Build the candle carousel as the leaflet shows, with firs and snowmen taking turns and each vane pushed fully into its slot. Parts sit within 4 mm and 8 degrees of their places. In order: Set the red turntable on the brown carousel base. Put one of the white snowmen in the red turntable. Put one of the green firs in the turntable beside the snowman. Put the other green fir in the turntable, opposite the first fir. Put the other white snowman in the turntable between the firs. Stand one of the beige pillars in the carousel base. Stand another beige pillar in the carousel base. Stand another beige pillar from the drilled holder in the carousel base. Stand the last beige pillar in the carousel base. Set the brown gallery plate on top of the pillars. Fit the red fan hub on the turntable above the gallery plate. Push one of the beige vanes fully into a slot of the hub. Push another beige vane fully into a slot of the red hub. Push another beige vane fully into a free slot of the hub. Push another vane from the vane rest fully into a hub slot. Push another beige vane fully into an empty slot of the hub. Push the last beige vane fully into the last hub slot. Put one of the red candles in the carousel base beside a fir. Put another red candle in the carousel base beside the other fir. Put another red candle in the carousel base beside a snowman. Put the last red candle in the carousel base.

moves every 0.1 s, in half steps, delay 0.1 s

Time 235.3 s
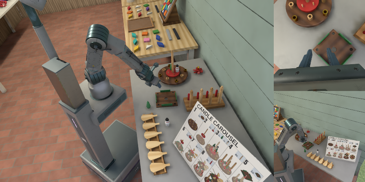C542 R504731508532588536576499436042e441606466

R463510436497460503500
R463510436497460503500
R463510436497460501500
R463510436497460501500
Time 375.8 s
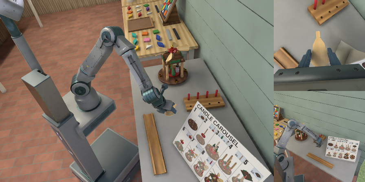C542 R521722445541587526583475451046e454616483

R539472600495462491500
R537472599496462489500
R539470600496462489500e492496534
R537470599498462490500e494500533
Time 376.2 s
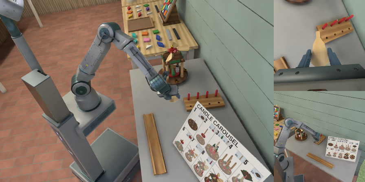C542 R529716465539586534592468476046e451613489

R539472600498462490500e499504528
R537472599499462488500e501504522
R537472599500462489500e504506521
R537472599500462489500e506510520
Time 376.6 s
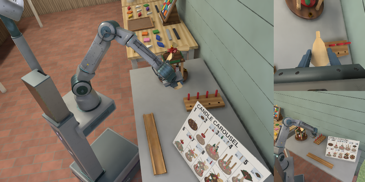C542 R537710486535584542592461502046e450614495

R535472599500462489500e511514520
R536472597503464488500e513516519
R534474596503464488500
R534474596505462489500
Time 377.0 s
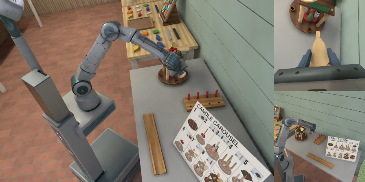C542 R545704506528581551585454526046e452617499

R532472597504462491500
R531472594504462491500
R530474592507462490500
R528476586507464490500
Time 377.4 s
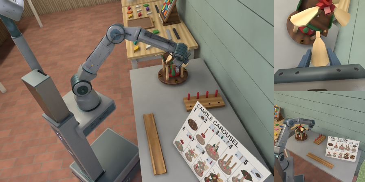C542 R551699526518578559572448547046e457622502

R521480571506472492500
R513486549504480495500
R507492525503490497500
hold
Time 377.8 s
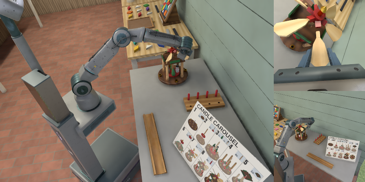C542 R555695540510576565559443557046e463629504

hold
hold
R495502507499498502500e500504511
R492502514498496504500
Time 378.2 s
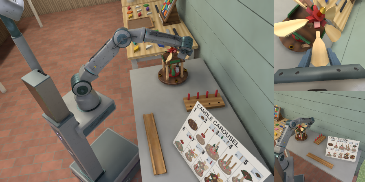C542 R555695540510575565559443557046e464630504

R488502517
R490500513
R492500508
hold
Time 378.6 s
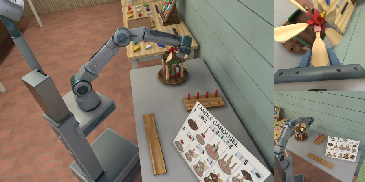C542 R553696543508576565559444559046e463630506

hold
hold
hold
R496500505
R491500511
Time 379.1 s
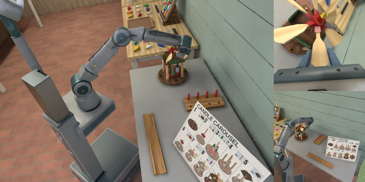C542 R553696543508576565559444559046e463630506

R486500516
R487502514
R489502506500506500500
R490498498502514501500
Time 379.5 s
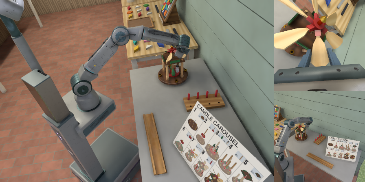C542 R551696545508576565559444558046e461628507

R487498490500524500500
R483500488500530500500
R480500487500534500500
R479498489500534500500
